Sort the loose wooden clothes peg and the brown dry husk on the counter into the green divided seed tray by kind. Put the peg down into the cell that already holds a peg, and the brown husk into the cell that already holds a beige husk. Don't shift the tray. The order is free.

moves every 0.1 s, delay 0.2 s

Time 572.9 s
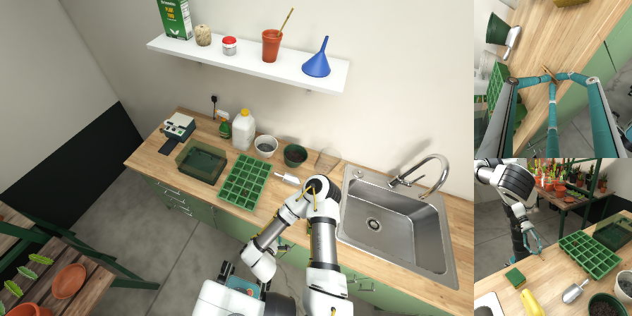C555 R546754322532564569473576441011t500490699i513505699m489505699e568647320

Rt500504500
Rt500501500i499501500m502500500
Rt500503498i493498498m508497497
Rt500505497i491497497m510496496
R499496499i491496497
R499489499498500501500t500504499e505485496
R500476500496500501500t500503500i491497497m510496497e513466492
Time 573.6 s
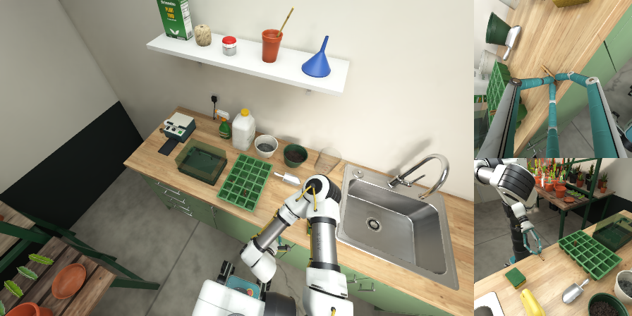C555 R546754322532565569473576441005t500497697i512505699m490504699e568647320

R500462501494500503500t500502500e525445484
R498451504490500504500e539426472
R495446510486500506500e552417456
R490449517482500508500e559422446
R485457524480500510500
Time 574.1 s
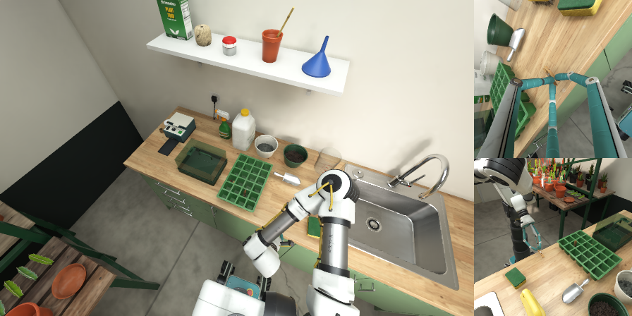C555 R547741322530573562470569434004t500497698i511504699m490504699e578626312

R480467530479500511500
R478476534478499511500i490498497m511497496
R477482536478499511500
R478484537478499511500
R478486537478499512500m510497496
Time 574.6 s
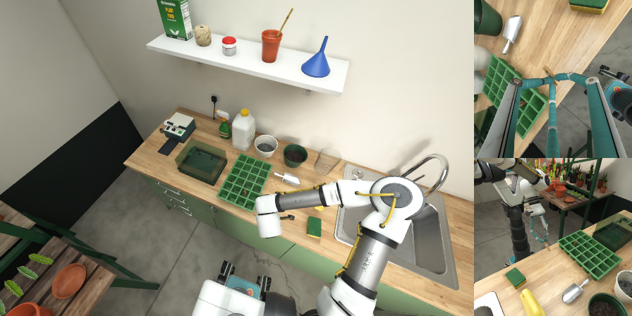C555 R539729333519591537462542417004t500497698i511505699m490504699e596611296

R478487537478499512500
R479488536478499511500
R479488536478500511500
R479489535478500510500i490498497
R478489535478500510500
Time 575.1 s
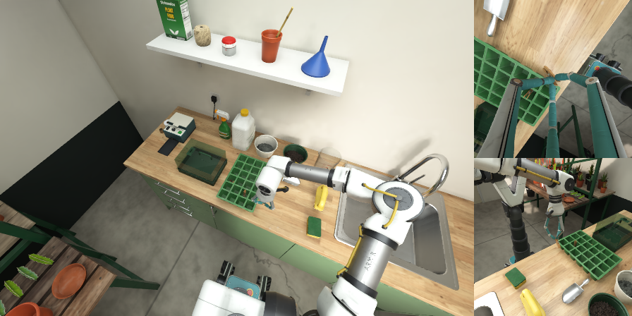C555 R529724346504600506458507409004t500497698i511505699m490504699e599621300

R479490536479500510500m511498496
R478490536479500510500
R479490536479500510500t500501500
R479490536478500511500
R480491535479500510500
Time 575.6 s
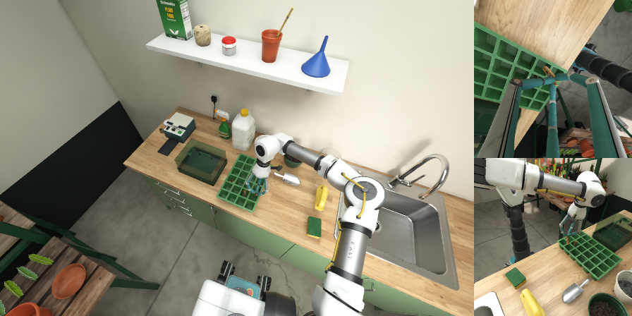C555 R520720358490596475460473413004t500497698i511505699m490505699e587635311

R482493531481500509500
R484494526484500507500i490499497
R487496520487501506500e424538513
R489495514492500504500
R493494508497500503500
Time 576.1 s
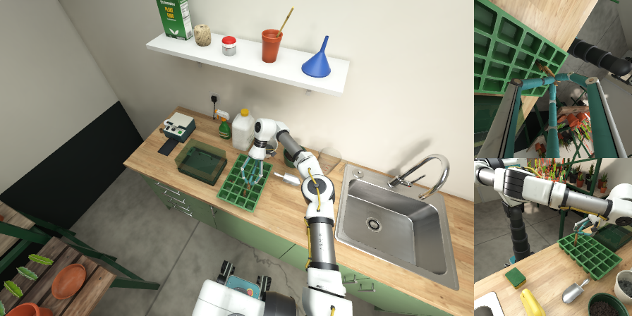C555 R513717368479585451465447423004t500497698i511505699m490505699e566649320

hold
hold
hold
R499500497500500499500
hold
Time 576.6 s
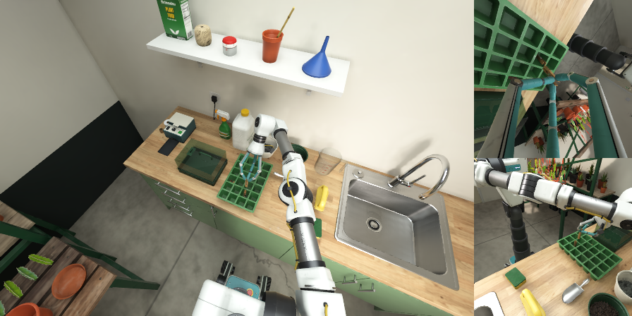C555 R512715371476581447467441426004t500497698i511505699m490505699e549657321

hold
R499499497
hold
Ri490498497m512498496
Rt499500500
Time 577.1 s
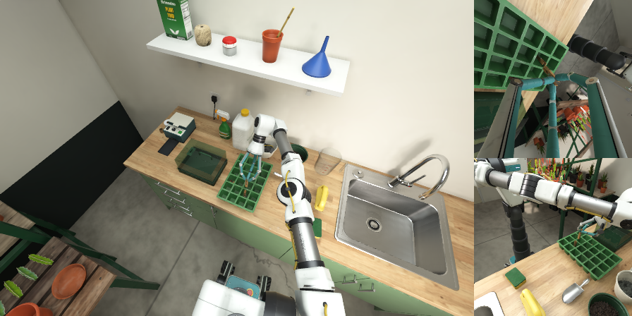C555 R512716372476581447467442426004t500497698i511505699m490505699e548658321

R499503496501500500500
R498509494503501499500
R498517492504501499500
R498524492504501499500
R497529494
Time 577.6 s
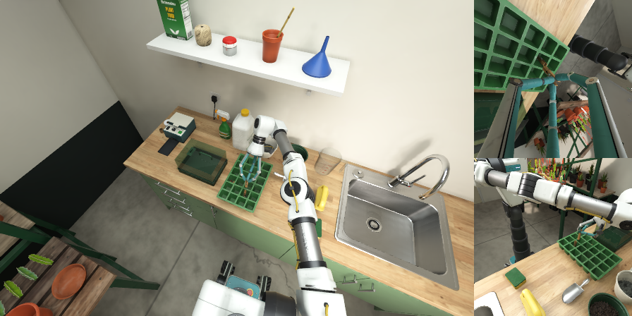C555 R512718371477583449466444425005t500497698i511505699m491505699e554654321

R497533496
R497534497
R497533496
R498529496
R497525496
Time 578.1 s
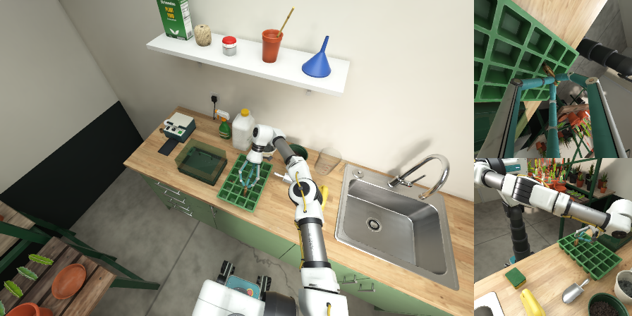C555 R511732369476583450465445424005t500497698i511505699m491505699e558659321

R497520496
R497516496
R498510496
R499506497
R499502498
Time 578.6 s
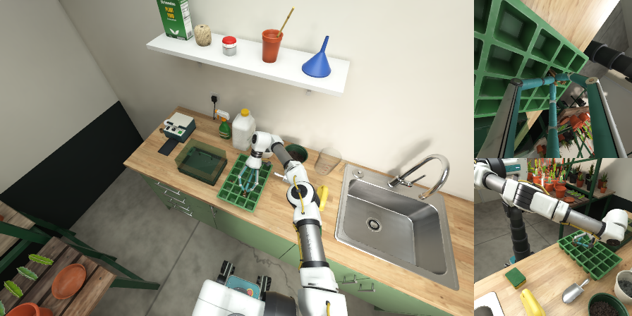C555 R510740368477584450465445424005t500497698i511505699m491505699e558664321

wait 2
Rt500496501i502501499m498501499
Rt500494502
hold
Rt500500501i504502500m497502500
Rt500502500i502502501m496502501
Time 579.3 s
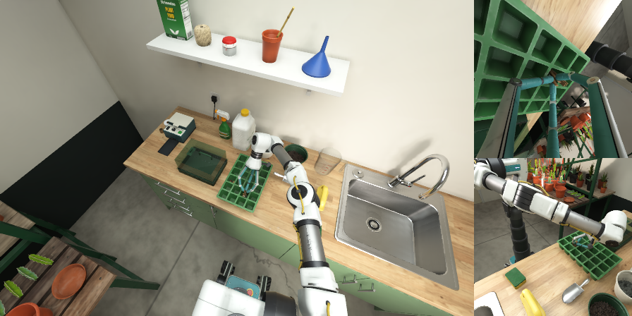C555 R510741368477584450465445424011t500492700i513506698m489506698e558664321

Rt500502499
Rm498501501
Ri500500501
Rm500501500
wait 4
R499494500
R500486501
R501473504
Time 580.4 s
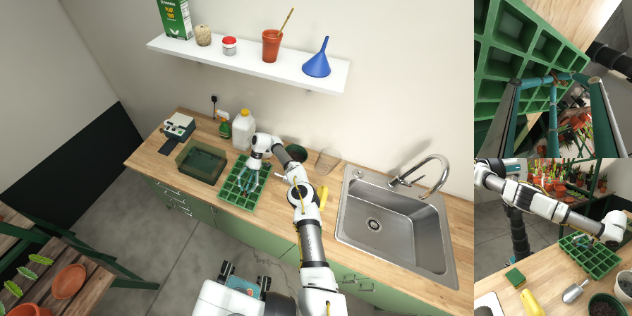C555 R510741368477584450465445424015t500494699i516508700m485509699e558664321

R502461506
R504449509
R504443510
R504449508
R502460505
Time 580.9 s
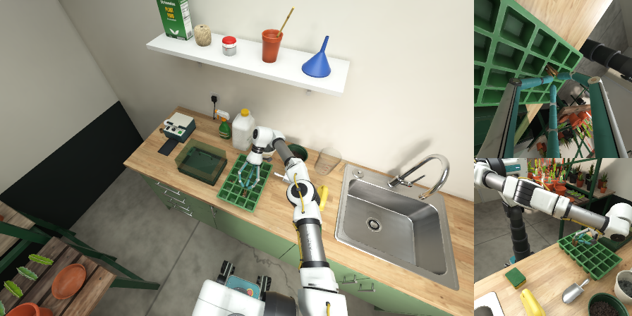C555 R511728371476584451465445424015t500494699i516508700m485509699e555658321

R502470503e478500499
R502474502e482500500
R501476501e489497500
R500479499e496495500
R500486498501500500500e500495500
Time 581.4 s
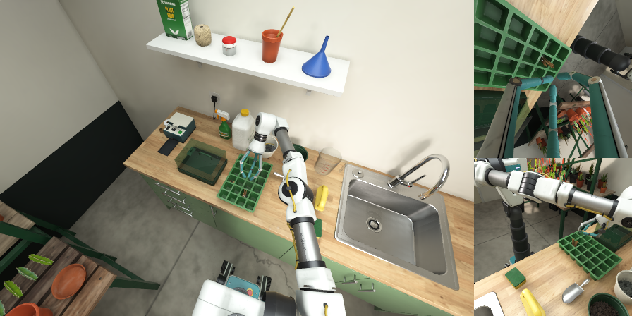C555 R513713375477584450465445424015t500494699i516508700m485509699e547655321

Re501498500
hold
hold
hold
hold
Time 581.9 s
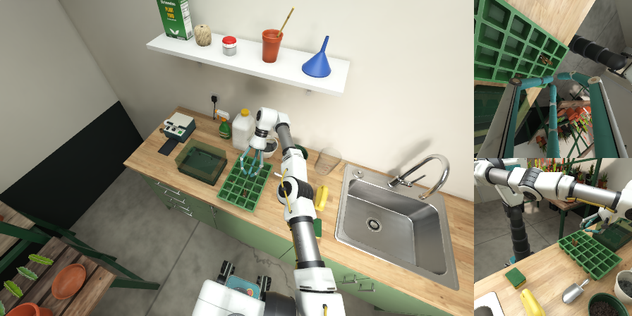C555 R513709375476584451465446423015t500494699i516508700m485509699e547653321

hold
R498500496
hold
hold
R499499496
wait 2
Rt500491500i497499500m502499500
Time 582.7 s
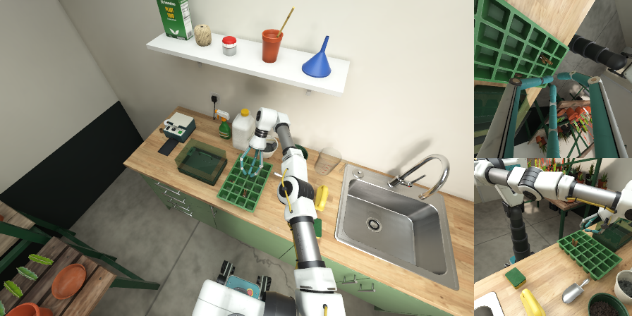C555 R513709375477584451465446424015t500494699i516508700m485509699e548652321

Rt500486500i502502500m497501500
Rt500482500i508505500m492504500
Rt500483500i513508500m487507500
Rt500483500i515509500m485509500
Rt500485500i514508500m486508500
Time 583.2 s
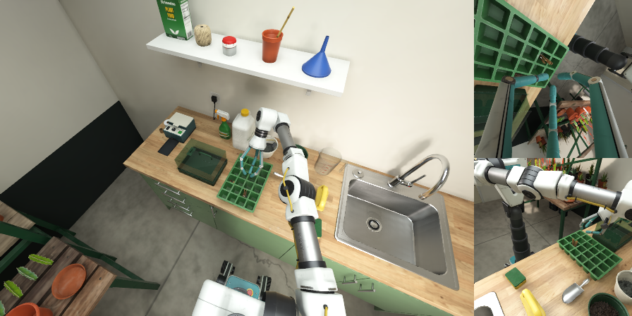C555 R513709375476584451465446423033t500477699i520511700m480511699e549652321

hold
hold
hold
hold
hold
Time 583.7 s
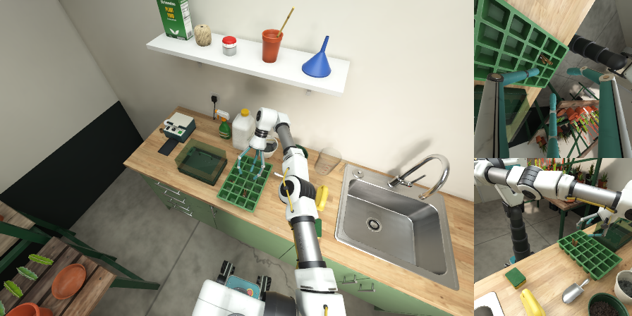C555 R513709375476584451465446423070t500459699i536521700m464520699e549652321

hold
hold
hold
hold
hold
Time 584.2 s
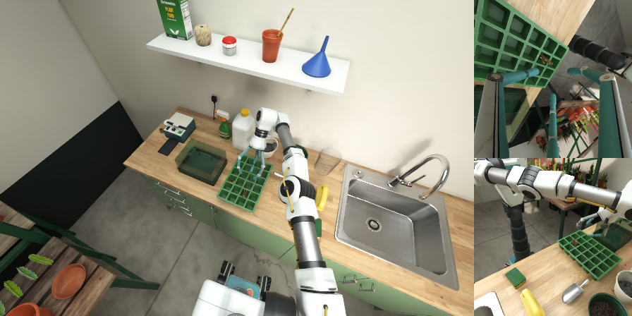C555 R513709375476584451465446423070t500459699i536521700m464520699e549652321

hold
hold
hold
hold
hold
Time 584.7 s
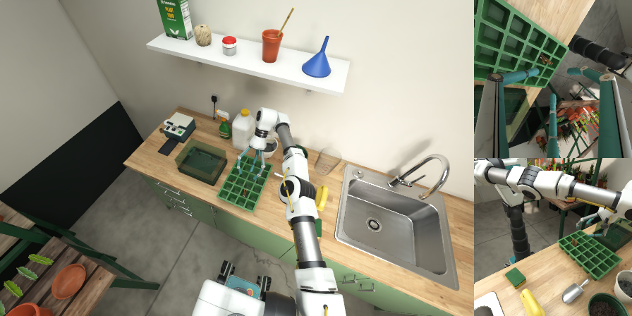C555 R513709375476584451465446423070t500459699i536521700m464520699e549652321

done
